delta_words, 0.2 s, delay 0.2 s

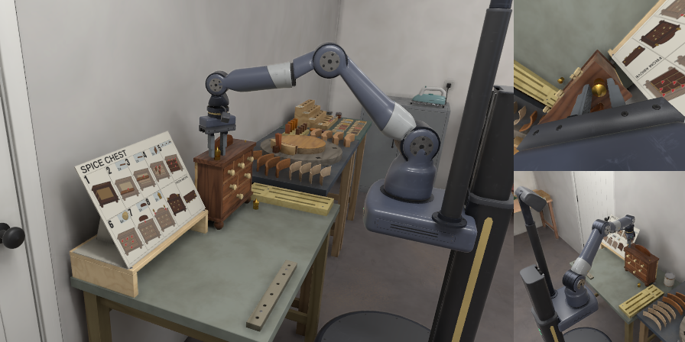R -108 412 1269, 0 100 0, -79 0 -61, 31. Base. Camera 685, 2 35 94, 100 -5 0

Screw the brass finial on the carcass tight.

R right 1 up 1 near 1 ccw 35 close 17 B500500500
